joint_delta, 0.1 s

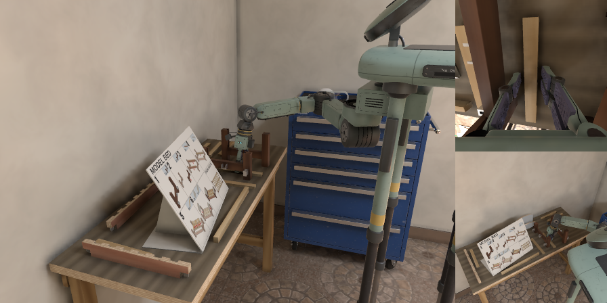R joints 56 94 -91 110 -83 77 41, 712 40 25, 6 19 -98, 22 -96 -18, 37. Torso joints 619. Base. Camera -53 1269 660, 52 -77 -36, -83 -55 -2

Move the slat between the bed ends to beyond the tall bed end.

R500500500499500500499463
